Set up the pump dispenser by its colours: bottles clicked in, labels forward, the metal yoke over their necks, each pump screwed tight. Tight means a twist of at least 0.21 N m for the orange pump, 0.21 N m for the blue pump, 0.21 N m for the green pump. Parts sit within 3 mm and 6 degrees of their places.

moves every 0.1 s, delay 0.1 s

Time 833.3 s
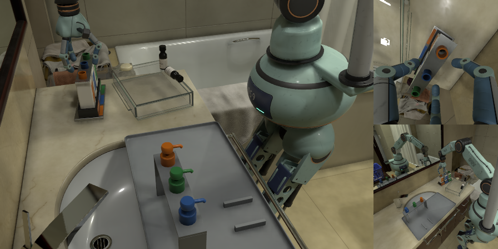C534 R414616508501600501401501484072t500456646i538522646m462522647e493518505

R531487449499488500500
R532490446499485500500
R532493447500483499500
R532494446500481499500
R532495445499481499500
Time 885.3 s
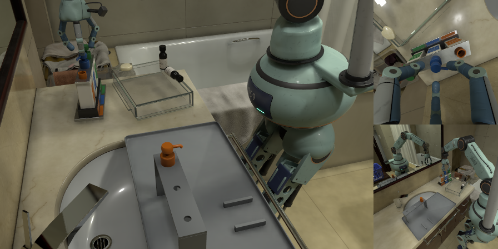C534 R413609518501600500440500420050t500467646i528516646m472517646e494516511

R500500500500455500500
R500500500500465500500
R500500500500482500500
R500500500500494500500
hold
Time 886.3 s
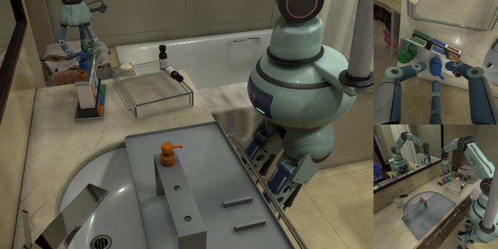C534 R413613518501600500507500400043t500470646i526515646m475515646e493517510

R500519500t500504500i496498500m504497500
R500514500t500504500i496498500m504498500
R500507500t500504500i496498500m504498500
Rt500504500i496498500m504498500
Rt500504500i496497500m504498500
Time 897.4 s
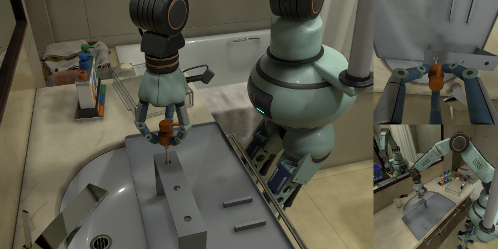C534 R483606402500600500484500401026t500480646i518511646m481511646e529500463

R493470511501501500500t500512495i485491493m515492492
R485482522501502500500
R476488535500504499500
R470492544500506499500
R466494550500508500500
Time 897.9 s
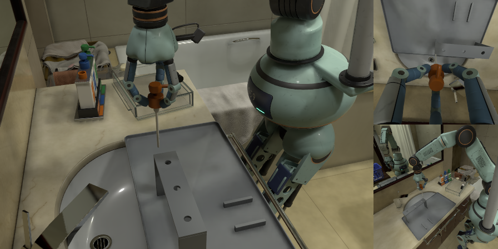C534 R477591411500600500481500402026t500480646i518511646m482511646e530494471

R465496551500509501500
R466498550501509500500
R466498549501509500500
R465499550501509500500
R466499550501509500500
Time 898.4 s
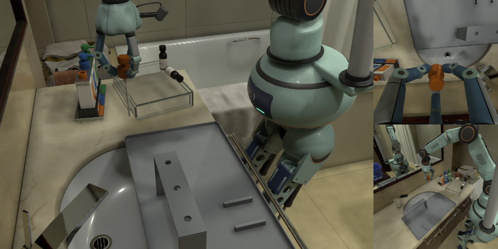C534 R458588439501600500465500406026t500480646i518511646m482511646e525492482

R466499550501509501500
R466499550500510501500
R465500552500510500500
R464500552501509500500
R465500551501509501500
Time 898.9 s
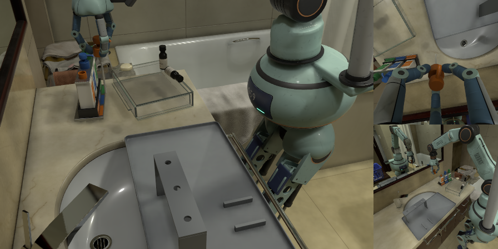C534 R439588467501600499449500414026t500480646i518511646m482511646e516495491

R466500550501508501500
R467500548501507500500
R469500545500505500500
R475500536
R484500524501501501500
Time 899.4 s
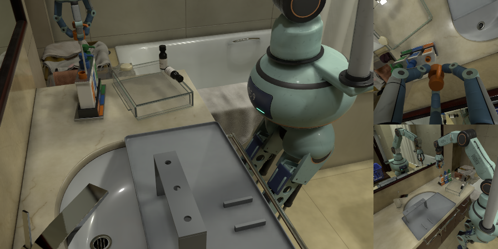C534 R418588496501600499437500422026t500480646i518511646m482511646e502506502

R492500512
Ri485492492m515493493
hold
hold
R501503500499496499500
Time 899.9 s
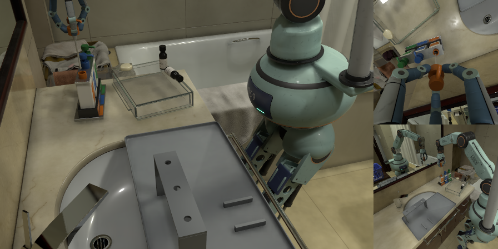C534 R415588500500600500437501423026t500480646i518511646m482511646e500508503

R501508500499493499500
R500516500
R500523500
R501531500500500499500
R501536500
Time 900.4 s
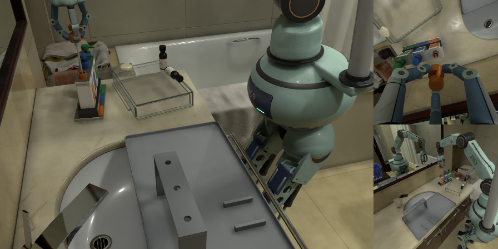C534 R416594500501600500441500419026t500480646i518511646m482511646e499510503

R500539500
R500538500
R500532500
R500524500500498501500
R500514500500491501500
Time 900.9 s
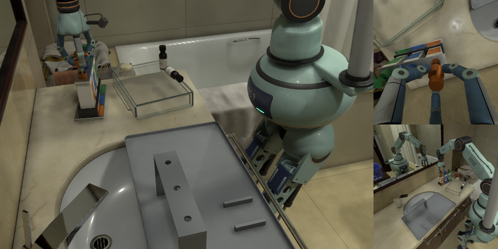C534 R416614500502600500442501419026t500480646i518511646m482511646e494516503

R500506500500482500500
R500504500500468500500
R500503500500457500500
R500503500500454500500
R500502500500457499500
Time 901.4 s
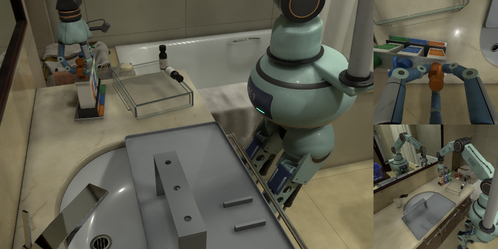C534 R416619501502600501493501400026t500480646i518511646m482511646e493518502

R500501500500474499500
R499500500500491500500
hold
R500500500
Rm516494493
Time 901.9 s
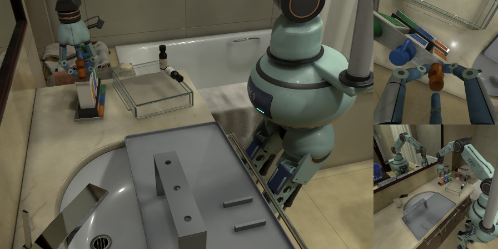C534 R416619501502600501524501403026t500480646i518511646m482511646e492519502

R500503500
R500505500500502500500
R500504500500513500500
R501502500500526500500
R501502500500541500500
R501502500500551500500
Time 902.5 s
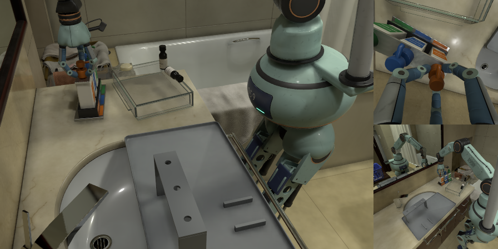C534 R416621501502600501505501400026t500480646i518511646m482512646e492519502

R501502500500557500500
R501502500500557500500
R500502500500558500500
R500502499500557500500i484492492m515492493
R500502499500557500500
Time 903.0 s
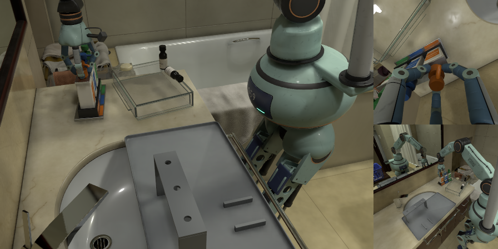C534 R416621501501600499418500443026t500480646i519511646m482512646e492518503

R500502499500556500500
R500502500500558500500
R500502500500557500500
R500502500500556500500
R500502500500558500500
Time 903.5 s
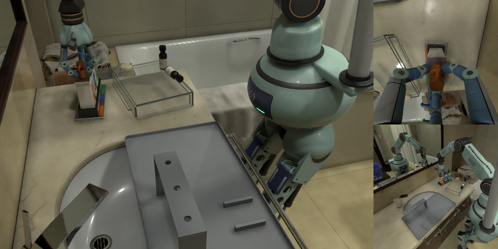C534 R416621500499600499410500544026t500480646i519511646m482512646e493517503

R500502500501557500500i484493492m514492493
R500502500501557500500
R500502500500557500500
R500502500500558500500
R500502501501557500500
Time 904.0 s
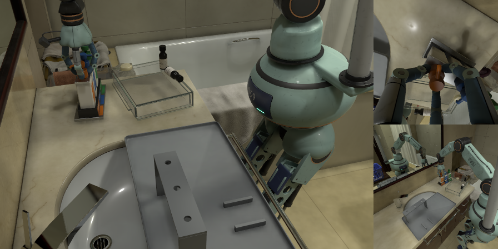C534 R416621500499600501496499600026t500480646i519511646m482512646e493517502

R500502501501558500500
R500502501500558501500
R500502501500554500500
R500502501500545500500
R500502501501534500500
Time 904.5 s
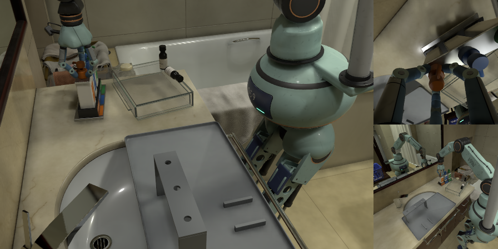C534 R415621500499600502585500552026t500480646i518511646m482511646e493518502

R501502501501519500500
Ri483494492m514492493
R501501500500502500500
hold
hold
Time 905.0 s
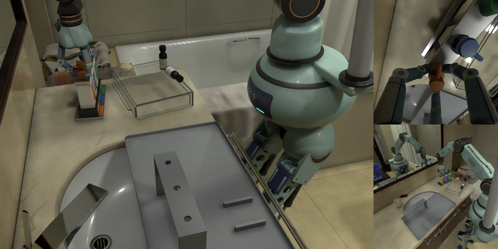C534 R415621500500600502597500523026t500480646i518512646m482511646e493518502

Rt500509496i488495495m511494495
R501499500t500503499i496498499m504498499
R501494500t500499500i501500500m499501500
R501488500500498499500t500497500i502502500m497502500
R500478501499492500500t500496499i504503499m496503499
R501473501498483500500t500489499i509505499m491505500
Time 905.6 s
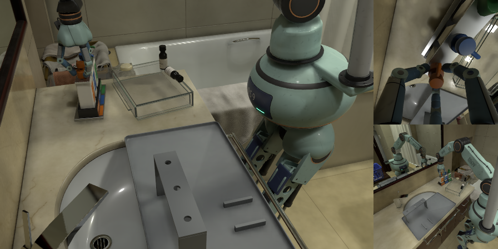C534 R416619500500600502597499523030t500477647i520513646m480512646e493517502

R501478500499469500500t500490500i508504500
R500484500500455500500i506502501
R500492500500448500500
R500497500500446499500
R500499500500444499500
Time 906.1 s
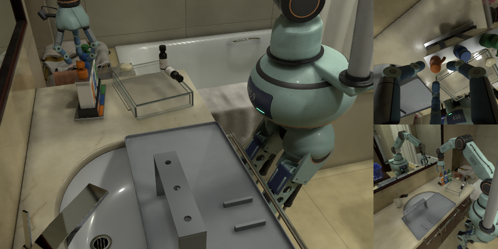C534 R416609500499600501564500577050t500467646i528517646m472517646e496513502

R500500500500445500500
R500500500500444501500
R500500500500444500500
R500500500500444500500
R500500500500445500500
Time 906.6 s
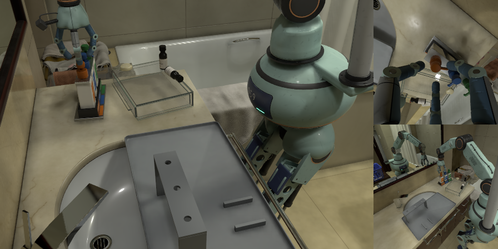C534 R416608500499600501463499593050t500467646i529517647m471517646e497512502

R500500500500444500500
R500500500500444500500
R500500500500444500500
R500500500500444500500
R500500500500445500500
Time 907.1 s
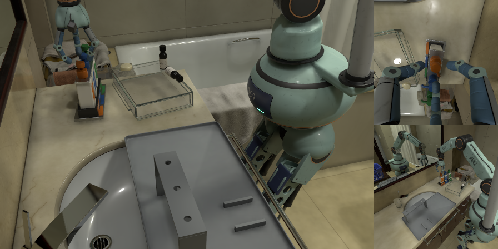C534 R416608500499600500401499515050t500467646i529517647m471517646e497512503

R500500500500444500500
R500500500501445500500
R500500500501445500500
R500500500500445500500
R500500500500446500500
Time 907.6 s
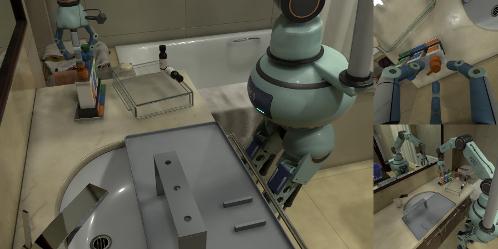C534 R416608500500600500438500421050t500467646i529517647m471517646e496513503

R500500500500444500500
R500500500500445500500
R500501500500445500500
R500501500500444500500
R500500500500444500500
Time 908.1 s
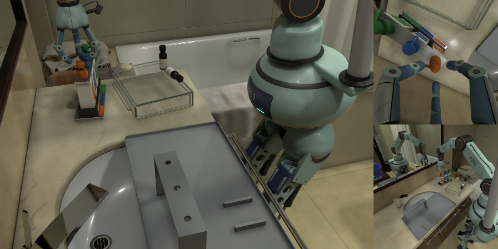C534 R416608500501600500537499407050t500467646i529517647m471517646e496513503

R500500500500447500500
R500500500500455500500
R500500500500466500500
R500500500500482500500
hold
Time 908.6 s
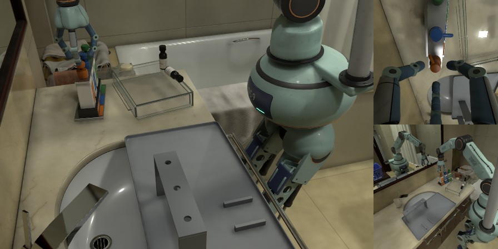C534 R416608500501600500596499474050t500467646i529517647m471517646e496513502

hold
R500506500500494500500t500504500i496498500m503498500
R500513500500489500500
R500520500t500504500i496498500
R500522500500498501500t500504500i496498500m503498500
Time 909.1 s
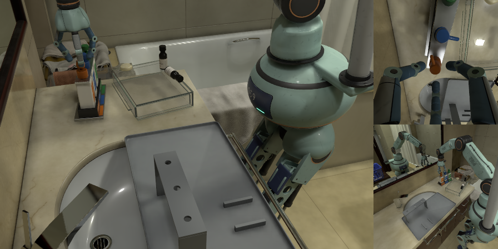C534 R416611500501600500599499484045t500470646i526515647m473516646e495514502

R500519500t500504500i496498500m503498500
R500514500t500504500i496498500m503498500
R500508500t500504500i496497500m503498500
R500503500t500504500i496497500m503498500
Rt500504500i496497500m503498500
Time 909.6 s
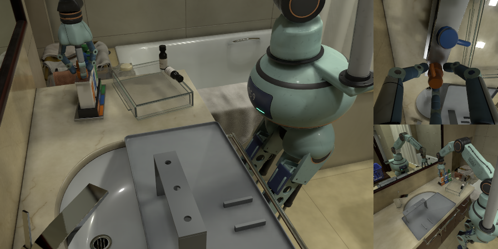C534 R416620500500600501599500486034t500475646i521512647m477513646e493518502

Rt500504500i496498500m503498500
Rt500499500i499500500m503498500
R500500500500502500500m503498501
R500500500500513500500t500505498i494496497m504498498
R500500500500526500500t500513495i484491492m513492493
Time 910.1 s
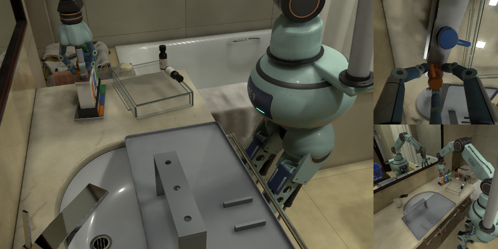C534 R416620500500600501599500484029t500477647i519511647m480511647e493518502

R500500500500540500500t500514495i483491491m514491492
R500500500500550500500t500514494i481490490m516490491
R500500500500554500500t500516493i479489488m518488490
R500500500500555500500t500518491i477487486m520487487
R500499500501555500500t500520490i475486484m523485485
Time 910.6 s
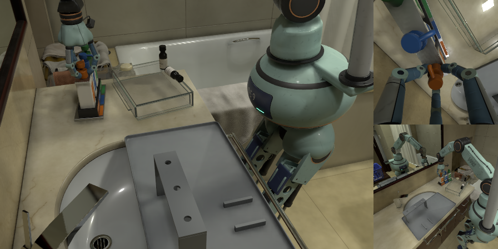C534 R416620500500600500559500420025t500479646i517510646m482511646e493518502

R500499500501556500500t500520490i474485483m524485485
R500499500500555500500
R500499500500555500500
R500499500500556500500
R500499500500556501500
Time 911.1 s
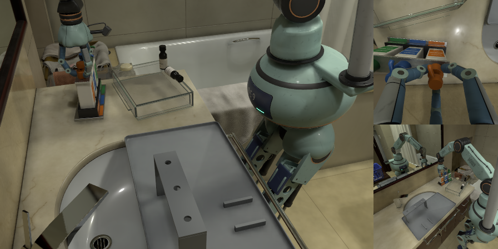C534 R416621500501600501461501408025t500480646i517510646m482511646e493518502

R500499501500557501500
R500499501500557500500
R500499501500556500500i473486483m523484485
R500499501501556500500
R500499500501554500500
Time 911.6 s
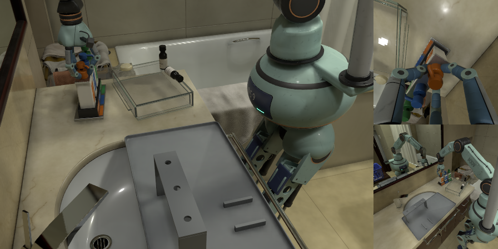C534 R416621500501600500400501490025t500480646i517510646m483511646e493518502

R500499500500555500500
R501499501500557501500
R501499501501555500500
R501499500501555500500
R501499500500555500500
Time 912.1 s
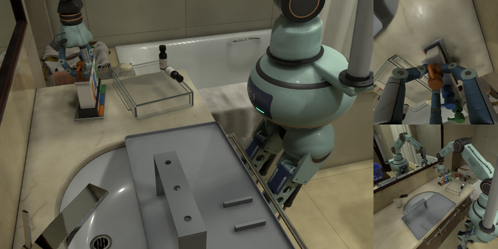C534 R415621500501600500442500581024t500480646i517510646m482511646e493518502

R501499500500555500500
R501499500501555500500
R501499500501557500500
R501499500500557500500
R501499500500555500500
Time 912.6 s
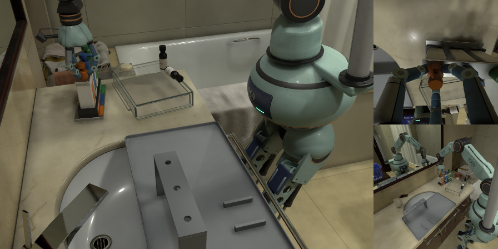C534 R415621500501600501542499591024t500480646i517510646m482511646e492518502

R501499500501553500500
R501499499501545500500t500521489i473487483
R500499499500533500500
R500499500500518500500
hold
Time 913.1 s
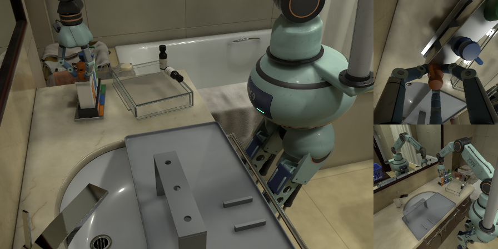C534 R416621501500600501597499526024t500480646i517510646m482511646e493518502

Rt500515493i480490489m517489491
Rt500514493m516489491
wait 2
R501499499
R501498499
Rt500516492m518489490
Rt500518491i477488486m520488488
Rt500520490i475487484m523486486
Rt500521489i473486483m524486485
Rt500511495i486493493m513492494
R501497499t500499500i500500501m500500501
R501494499t500498500i502501500m498501500
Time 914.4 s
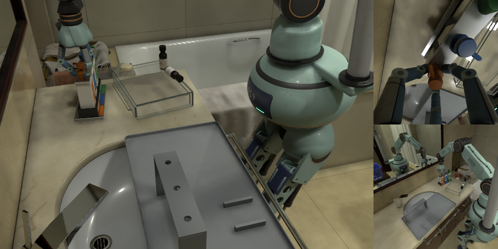C534 R416621501500600501598499521025t500479646i517510646m482511646e493518502

R501489499t500496500i503502500m496502500
R500483500500496500500t500490500i510506499m491505499
R500479500500489501500t500489500i511506499
R500480500500476501500t500493500i508504499
R501483500500461500500t500498500i503501500
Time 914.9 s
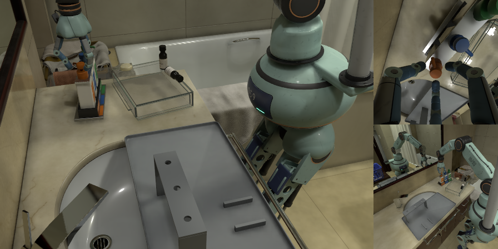C534 R416613500499600501594500533047t500467646i527516646m473516646e495515502

R500489500500453500500
R499495500500449500500
R500498501500448500500
R500500501500448500500
R500500500500447500500
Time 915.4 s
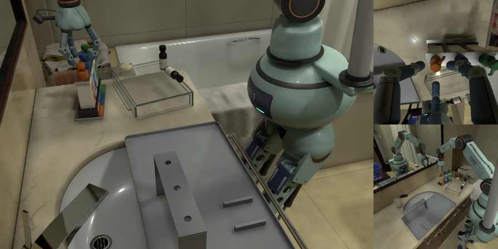C534 R416609500499600500531500595050t500467646i528516646m472517646e497513503

R500500500500448500500
R500500500500448500500
R500500500500448499500
R500500500500448499500
R500500500500448500500
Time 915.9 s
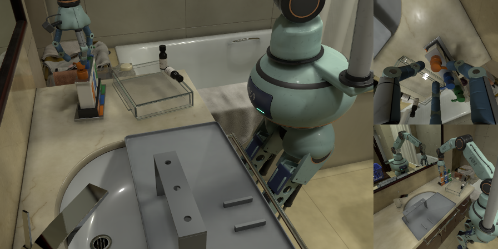C534 R416609500500600500436500577050t500467646i528516646m472517646e496513503

R500500500500448500500
R500500500500447500500
R500500500500448500500
R500500500500448500500
R500500500500448500500
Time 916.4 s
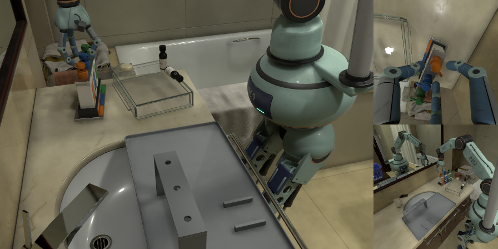C534 R416609500501600500401501489050t500467646i528516646m472517646e496513503

R500500500500448500500
R500500500500448500500
R500500500500446500500
R500500500500453500500
R500500500500463500500
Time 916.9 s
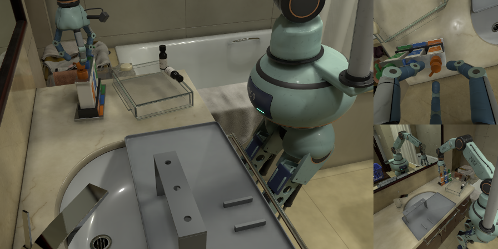C534 R416609500501600500455500411050t500467646i528516646m472517646e496513503

R500500500500476500500
R500500499500489500500
hold
R500500500500500500500
hold
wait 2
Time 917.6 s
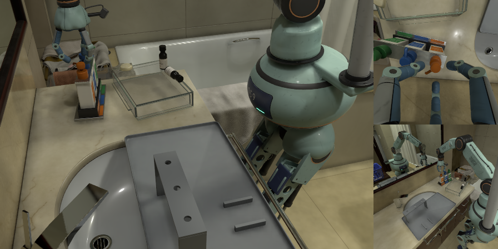C534 R416609500501600500483500401050t500467646i528516646m472517646e496513502

hold
R499501500
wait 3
R501506500500494500500t500504500i496498500m503498500
R500513500500489500500
R500520500500492500500t500504500i496498500
